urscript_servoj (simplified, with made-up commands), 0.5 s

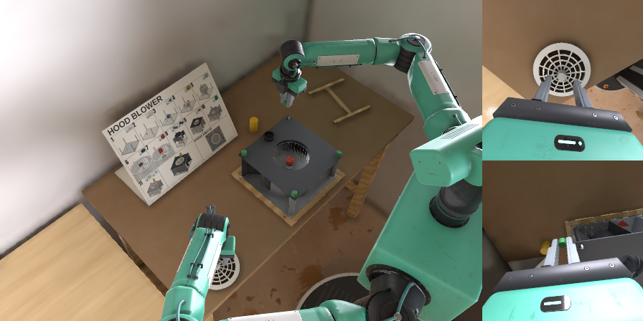R joints 86 56 -85 95 -93 91 -40, 617 -355 156, 1 0 -100, -98 20 -1, 16. L joints 104 45 -125 114 89 -63 8, 512 222 59, 0 0 -100, -86 -51 0, 44. Torso joints 615. Base. Camera 171 607 1277, 32 -48 -81, -84 -55 0
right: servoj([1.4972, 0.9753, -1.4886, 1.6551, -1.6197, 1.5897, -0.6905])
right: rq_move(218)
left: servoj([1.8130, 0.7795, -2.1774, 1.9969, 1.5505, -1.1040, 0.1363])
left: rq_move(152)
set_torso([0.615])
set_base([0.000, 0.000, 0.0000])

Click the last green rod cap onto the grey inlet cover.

right: servoj([1.4983, 0.9777, -1.5013, 1.7915, -1.6116, 1.5872, -0.5559])
right: rq_move(255)
left: servoj([1.8110, 0.7791, -2.1782, 1.9963, 1.5481, -1.1022, 0.1370])
set_torso([0.616])
set_base([0.000, 0.000, -0.0002])
